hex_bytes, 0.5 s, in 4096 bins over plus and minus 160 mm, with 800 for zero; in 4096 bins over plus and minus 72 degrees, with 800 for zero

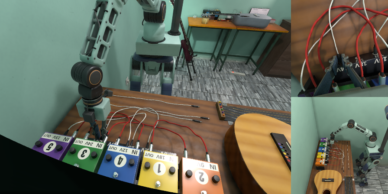R -180 509 302, -3 99 -14, 98 1 -18, 17. Base. Camera 545, 1 69 73, 100 -1 0

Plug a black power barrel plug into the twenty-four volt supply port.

7FC7FA495801803800DFF800800800
